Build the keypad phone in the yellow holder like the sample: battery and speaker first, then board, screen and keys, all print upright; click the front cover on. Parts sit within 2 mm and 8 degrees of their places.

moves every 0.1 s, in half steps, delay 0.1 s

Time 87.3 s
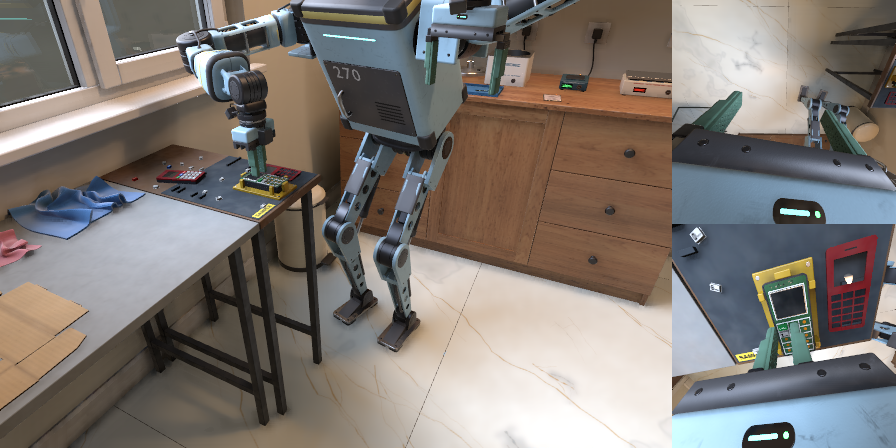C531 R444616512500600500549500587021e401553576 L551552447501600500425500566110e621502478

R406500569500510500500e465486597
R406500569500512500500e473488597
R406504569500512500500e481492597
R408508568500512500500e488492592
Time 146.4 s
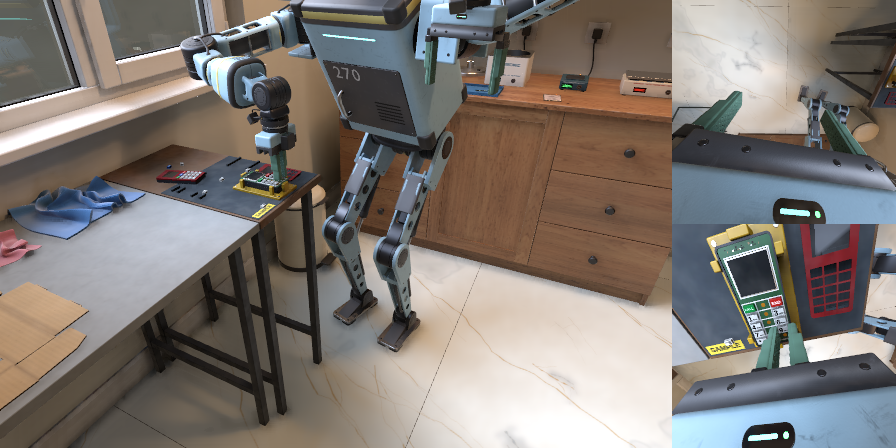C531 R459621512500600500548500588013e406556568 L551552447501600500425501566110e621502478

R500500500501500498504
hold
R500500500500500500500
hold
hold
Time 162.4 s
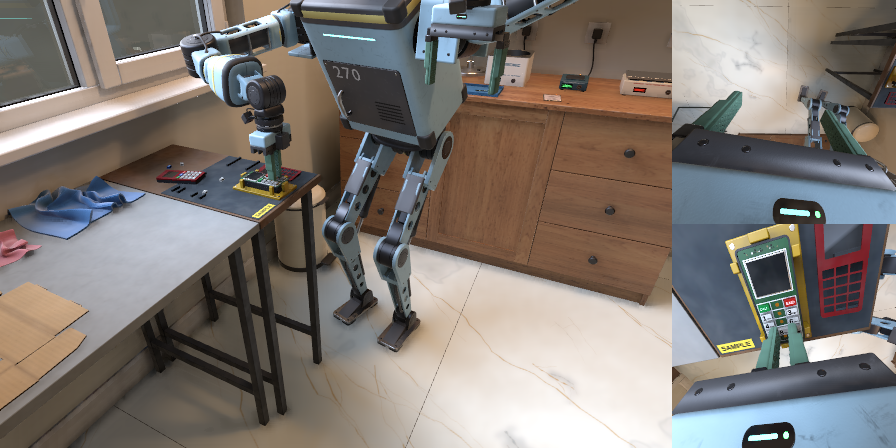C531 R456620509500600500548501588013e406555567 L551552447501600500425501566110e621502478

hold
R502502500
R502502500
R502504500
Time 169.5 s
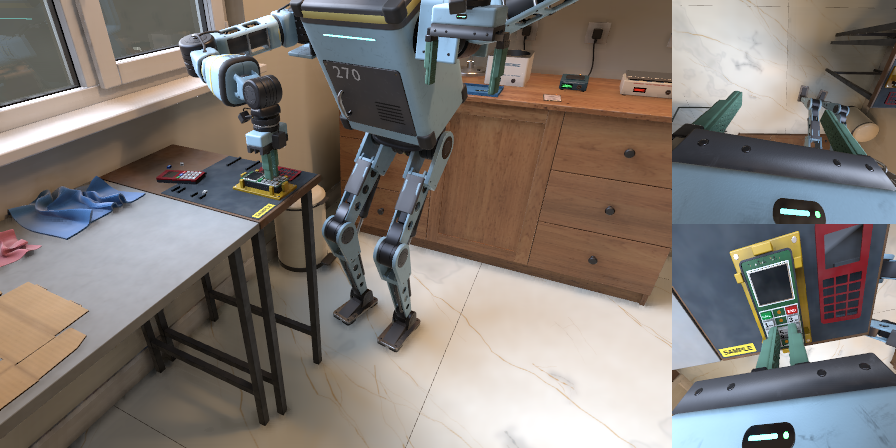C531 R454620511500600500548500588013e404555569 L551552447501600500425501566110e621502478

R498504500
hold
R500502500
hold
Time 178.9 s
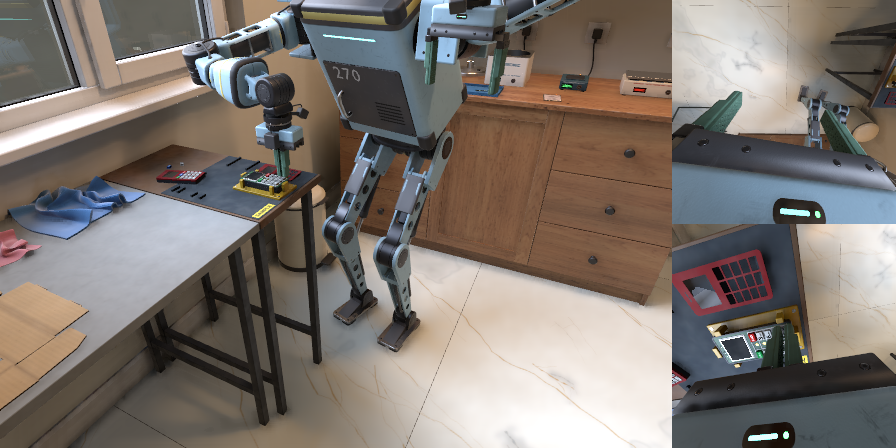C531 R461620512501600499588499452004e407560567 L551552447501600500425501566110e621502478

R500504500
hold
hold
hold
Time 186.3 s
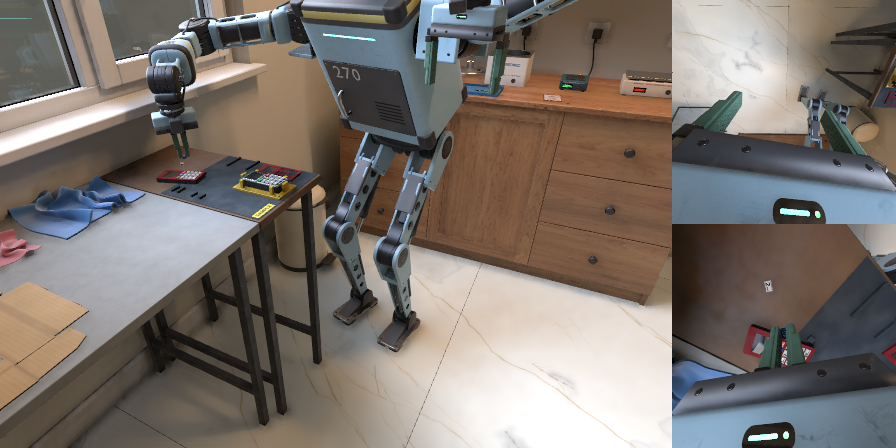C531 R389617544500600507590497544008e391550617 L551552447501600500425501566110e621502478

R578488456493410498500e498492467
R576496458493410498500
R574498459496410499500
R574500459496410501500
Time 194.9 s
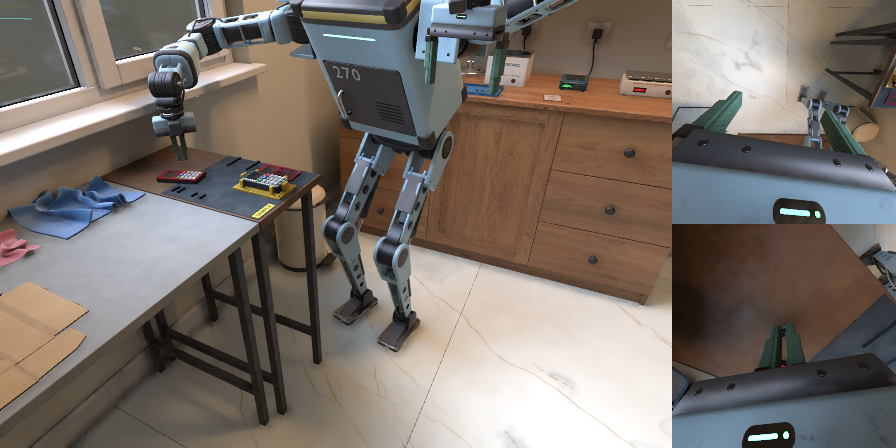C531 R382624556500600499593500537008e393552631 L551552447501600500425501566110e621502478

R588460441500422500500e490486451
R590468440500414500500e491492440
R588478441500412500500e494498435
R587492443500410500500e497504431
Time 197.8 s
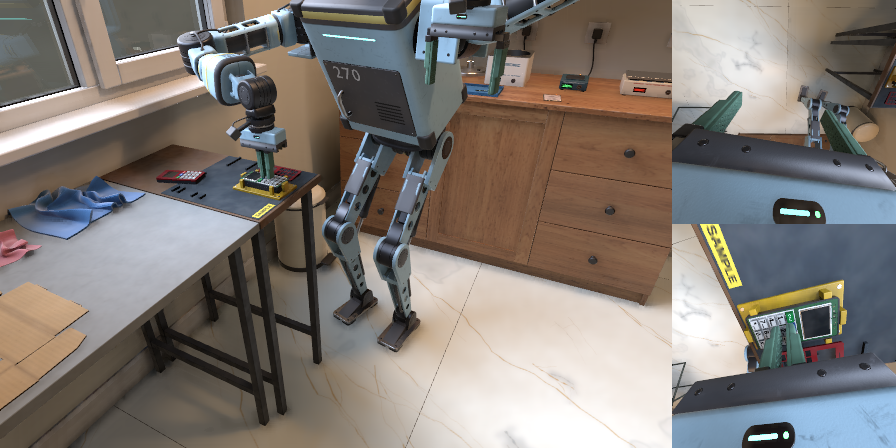C531 R451620512501600499412501548008e403554572 L551552447501600500425501566110e621502478

hold
hold
hold
R500500500500500500505
hold
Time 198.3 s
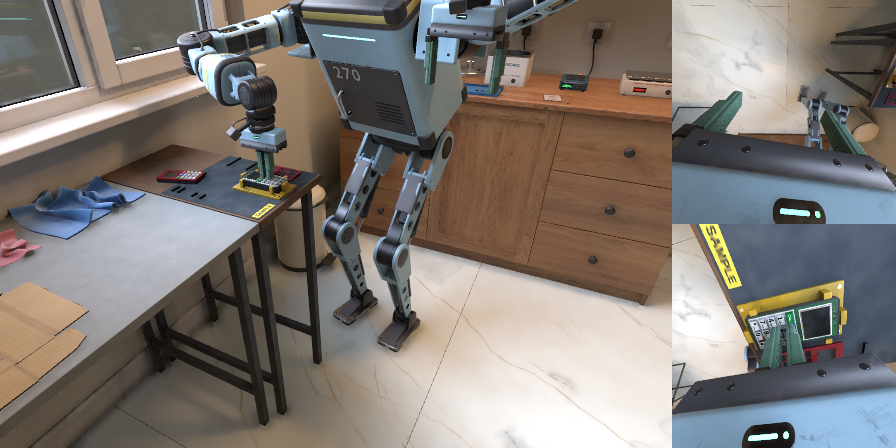C531 R451621512500600499412501548008e403554572 L551552447501600500425501566110e621502478

hold
hold
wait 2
R501490506500502500500
R501482514500508500500
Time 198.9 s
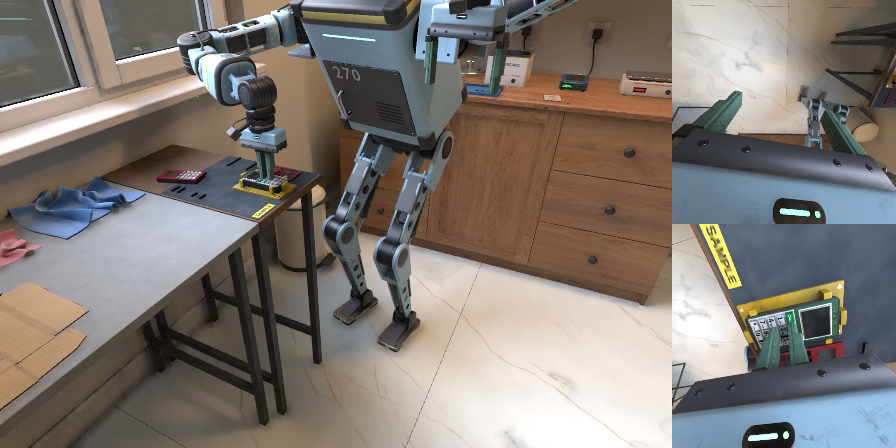C531 R451620512500600499412501548013e403554572 L551552447501600500425501566110e621502478

R504484524502532500500
R504492532504556499540
R505498538504576499540
R506500540504588499540
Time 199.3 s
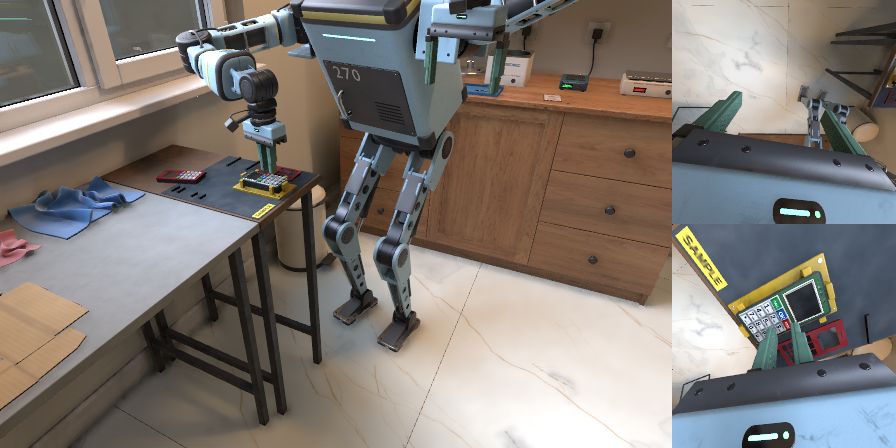C531 R452618517501600501430500571028e401553574 L551552447501600500425501566110e621502478

R508500539506592500527
R505500538506594500500e494508518
R505500538507594502500e493506520
R506500540507590502500e491508523
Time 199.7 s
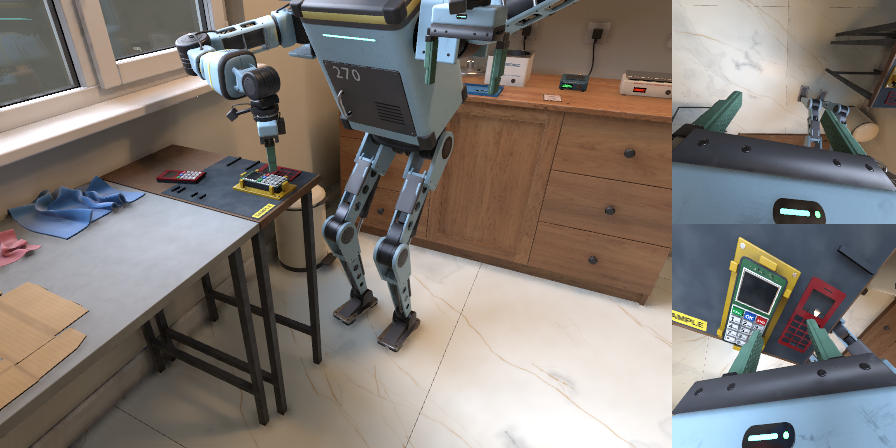C531 R453618526502600503491497600062e399556579 L551552447501600500425500566110e621502478

R507502535505576503500
R506504532504560501500
R503504522502540501500
R502506516502522501500
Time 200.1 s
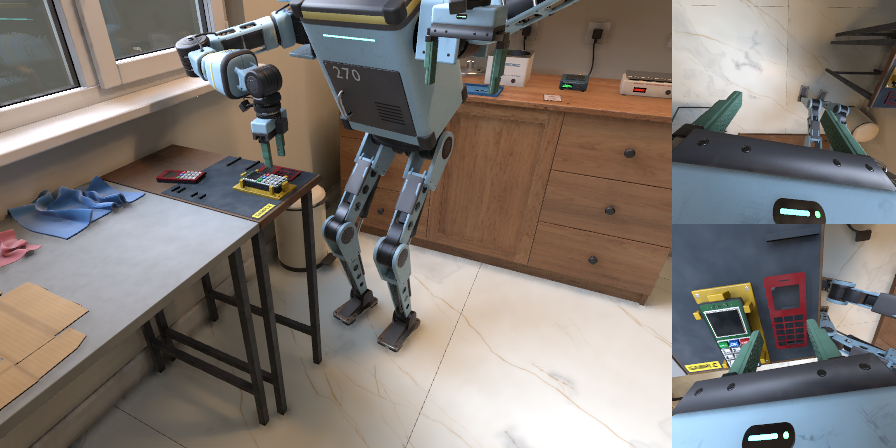C531 R454618533503600505542494591062e398558584 L551552447501600500425500566110e621502478

R502508508
R501508504500502500500
hold
hold
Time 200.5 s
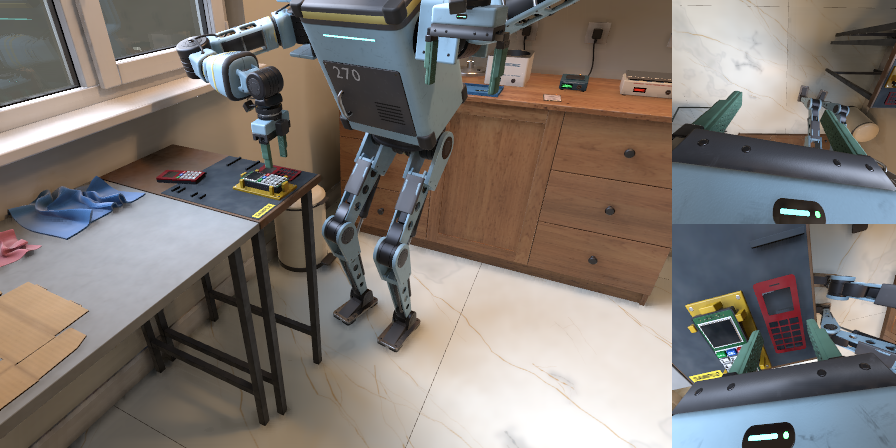C531 R454620535503600506547494588062e397559585 L551552447501600500425501566110e621502478

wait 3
R500528502
R500552502501500498500
R501546504
R499522502
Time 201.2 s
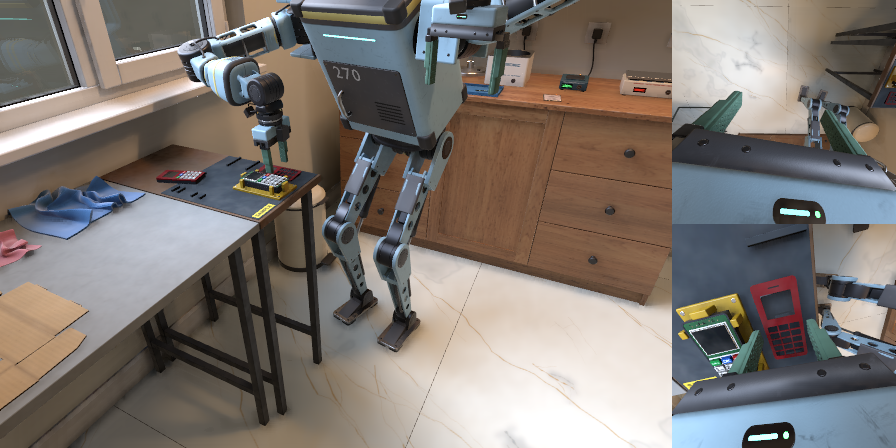C531 R454625535504600506547493588062e398562586 L551552447501600500425501566110e621502478

R500506500
hold
hold
R500500500
R500500500500500500497
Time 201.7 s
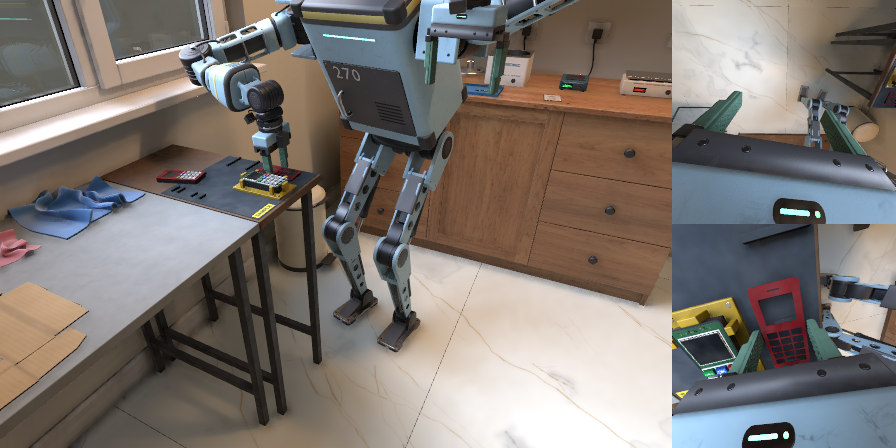C531 R454628535504600506547493588062e398564586 L551552447501600500425501566110e621502478

hold
R500500500500500500497
hold
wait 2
R500488500
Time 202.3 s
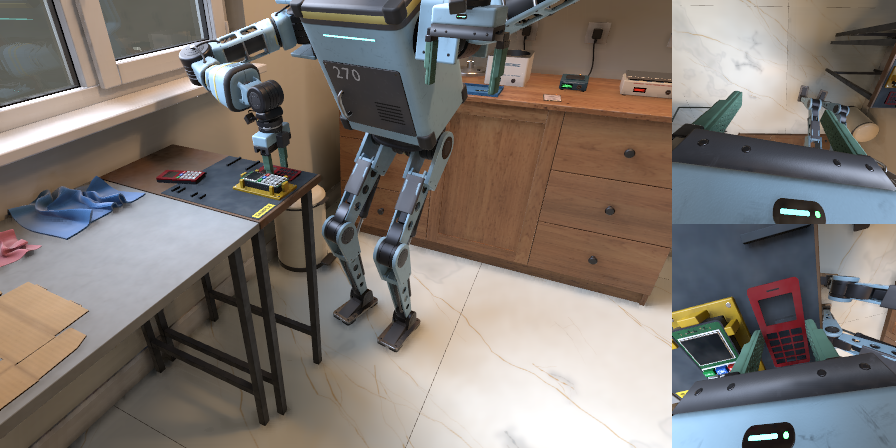C531 R454628535504600506547493588058e398564586 L551552447501600500425501566110e621502478

R500474498
R497456486499500502500
R491448473497500503500
R481462441493500504500e503470472
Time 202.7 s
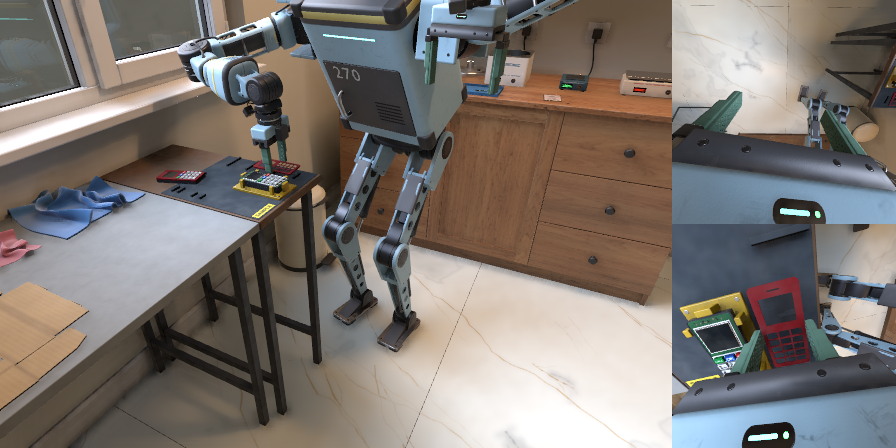C531 R454621533503600505547494588058e398561585 L551552447501600500425501566110e621502478

R473484418493502504500
R474498420493502504500
R481502441
R488504462497500503500
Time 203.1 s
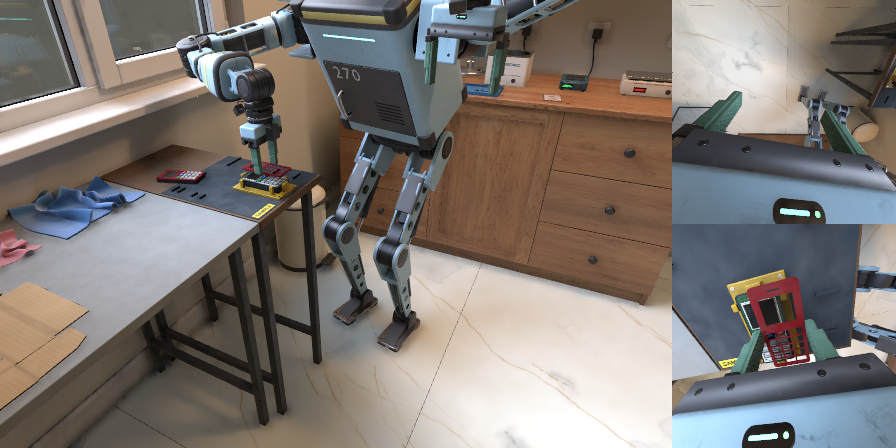C531 R449618518501600501548499588058e400557578 L551552447501600500425501566110e621502478

R493504479
R496506491
R499506496
hold
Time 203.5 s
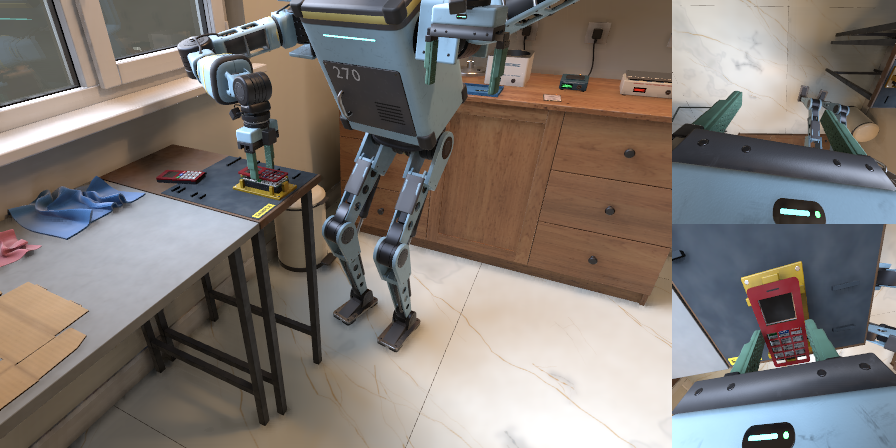C531 R447619514500600500548500588058e401557576 L551552447501600500425501566110e621502478

R500502500
hold
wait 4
R500504500500500498500
R502508500500498498500
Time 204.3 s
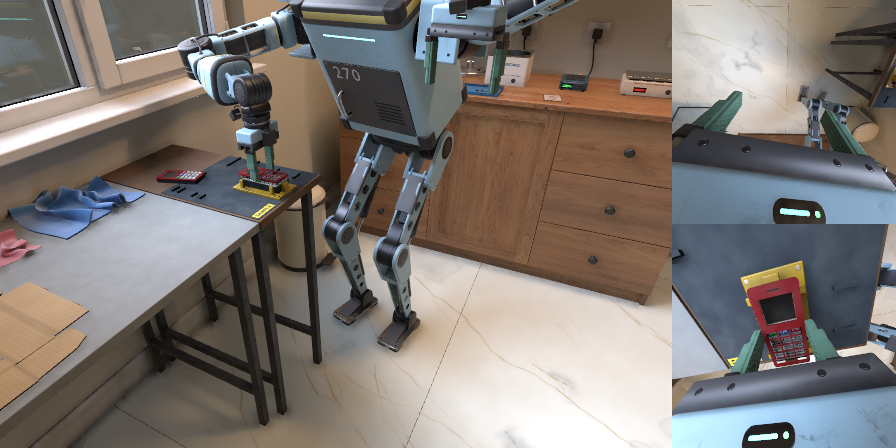C531 R448619514500600500548500588058e401558575 L551552447501600500425501566110e621502478

R502510500
R502508500
R500506500
R500504500
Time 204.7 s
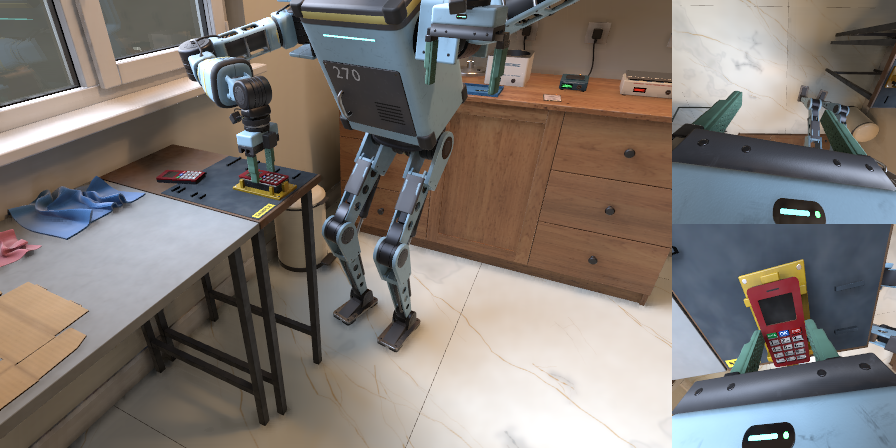C531 R448621514501600499547500588058e402559576 L551552447501600500425501566110e621502478

R500504500
hold
R498502500
hold
hold
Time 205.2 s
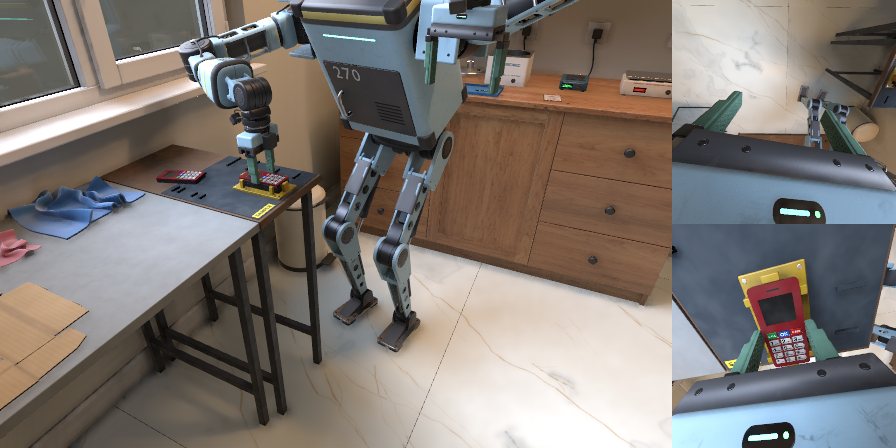C531 R448621513501600499547500588058e402559576 L551552447501600500425501566110e621502478

hold
R500502500500500500490
R500504502500500500490
R500508502500500500490
R500512502
R500516502
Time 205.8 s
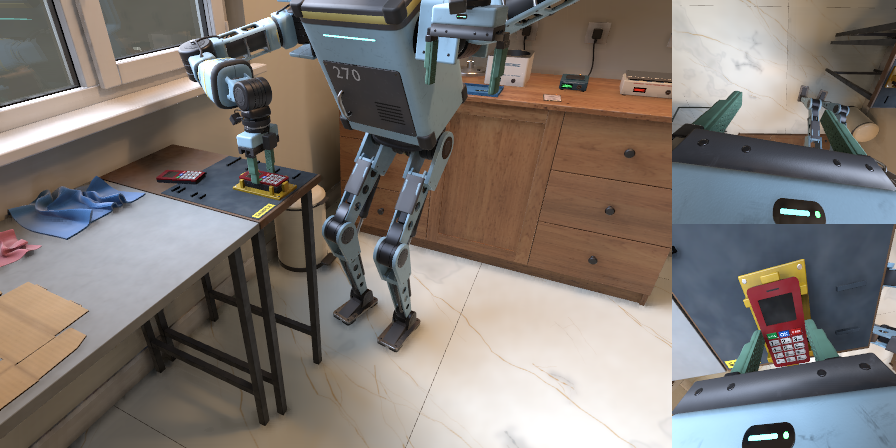C531 R448622513501600499547500588057e402559576 L551552447501600500425501566110e621502478

R500522502
R500526502
R499528502
hold
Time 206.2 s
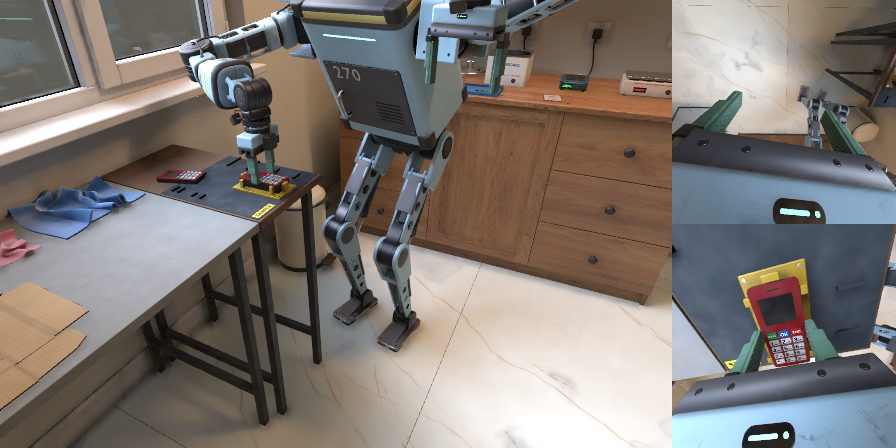C531 R448622513501600499547500588057e402559576 L551552447501600500425501566110e621502478

R499528502
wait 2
R499518502
R499510502
R499502502
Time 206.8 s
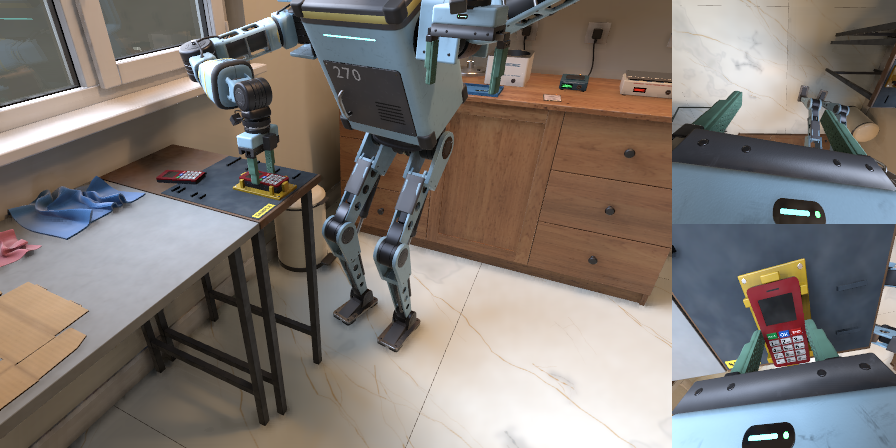C531 R448622513501600499547501588057e402560576 L552552447501600500425501566110e621502478

R499496502
hold
hold
hold
R499498502502500500507
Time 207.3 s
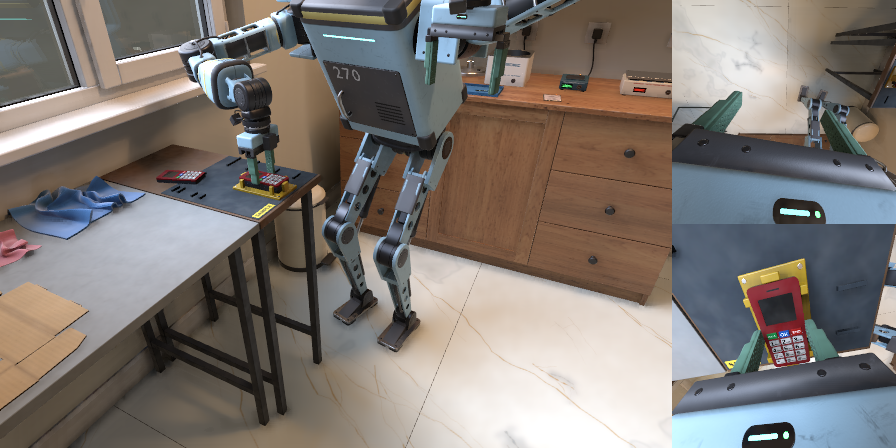C531 R448622513501600499547501588057e402560576 L551552447501600500425500566110e621502478

R499500502
hold
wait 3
R499500502500500500510
R499500502500500500506
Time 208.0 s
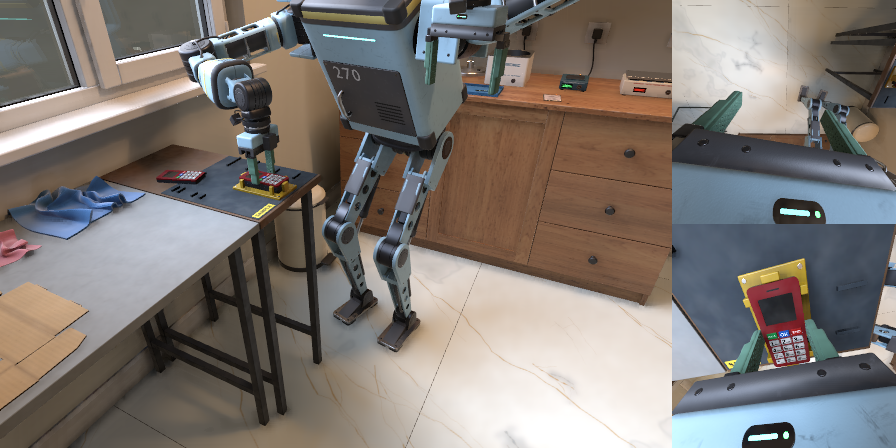C531 R448622513501600499548500588058e402560576 L551552447501600500425501566110e621502478

hold
hold
hold
hold
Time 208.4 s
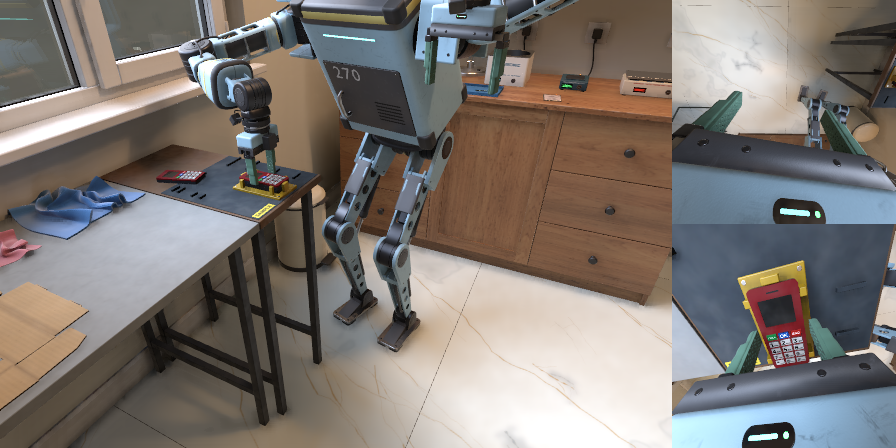C531 R448622514501600499548500588068e401560576 L551552447501600500425501566110e621502478

hold
hold
hold
R500488500
R500472500
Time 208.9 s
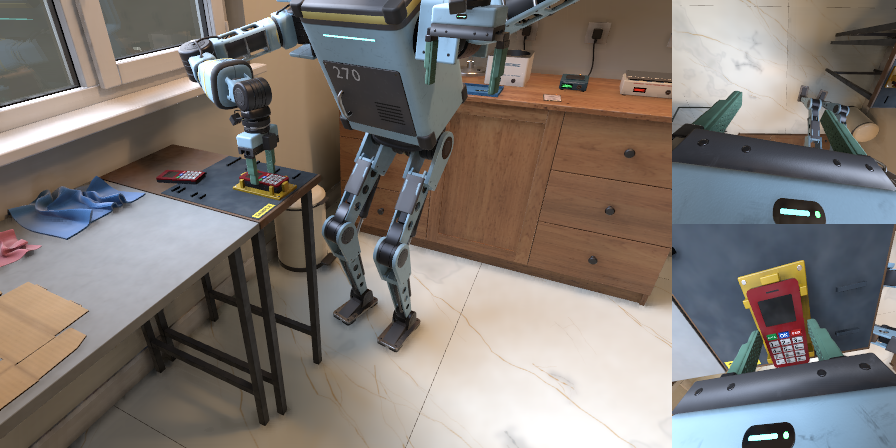C531 R448622514501600499548500588064e402560576 L551552447501600500425501566110e621502478

R500446498
R500428500502500500521
R500424500502500501500
R500434500e498458492
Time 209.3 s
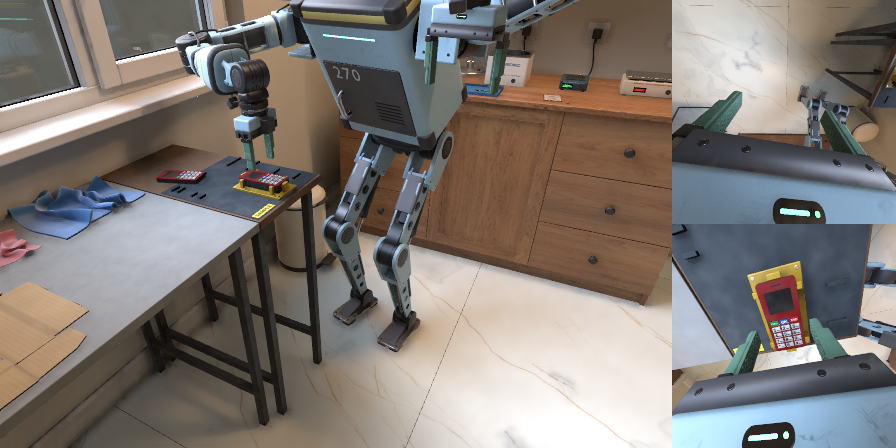C531 R447609514501600500548500588077e401554576 L551552447501600500425501566110e621502478

R502454500
R500472500
R500484500
R500490500
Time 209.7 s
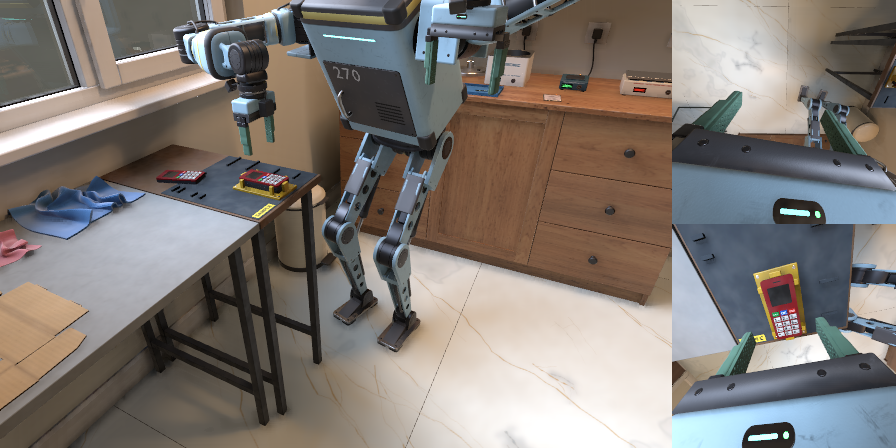C531 R448600514500600500547500588085e400548575 L551552447501600500425501566110e621502478

hold
hold
hold
hold
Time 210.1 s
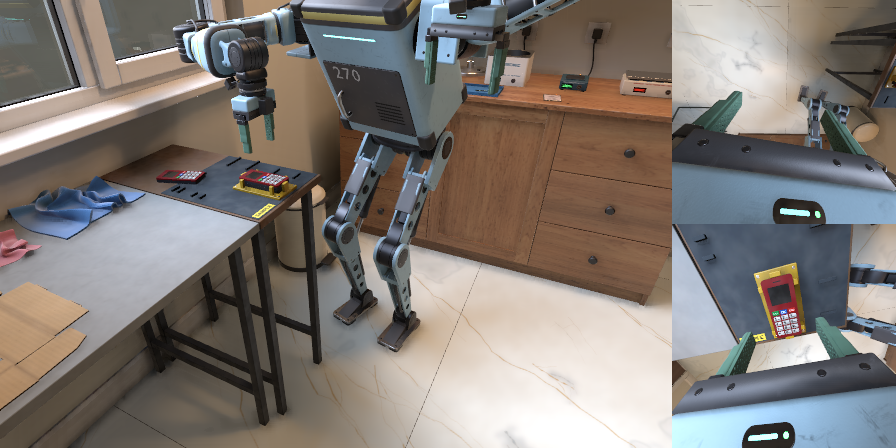C531 R448599514500600500547500588085e400547575 L551552447501600500425501566110e621502478

hold
hold
hold
hold
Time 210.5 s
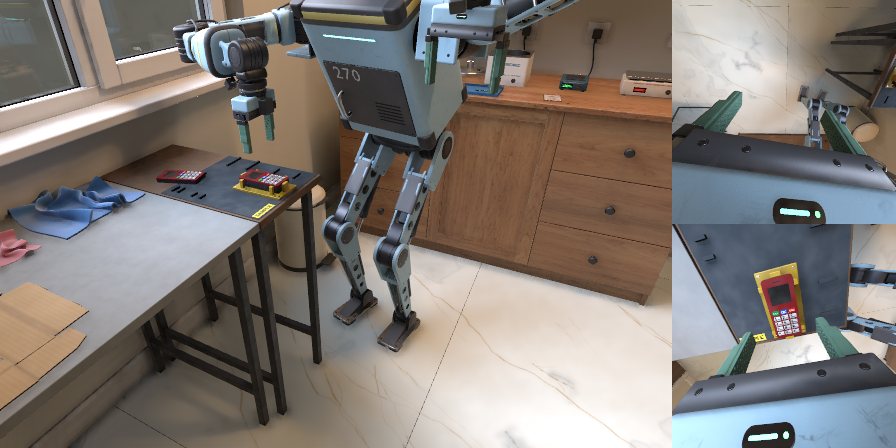C531 R448599514500600500547500588085e400547575 L551552447501600500425501566110e621502478

hold
hold
hold
hold
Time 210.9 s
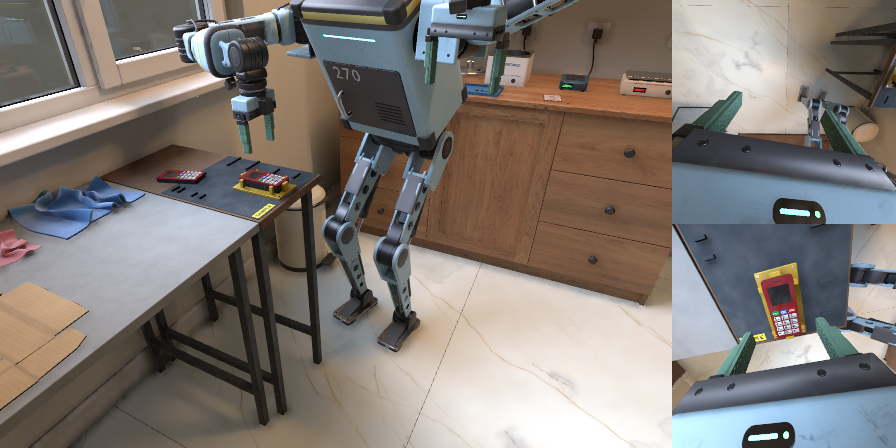C531 R448599514500600500547500588085e400547575 L551552447501600500425501566110e621502478

done
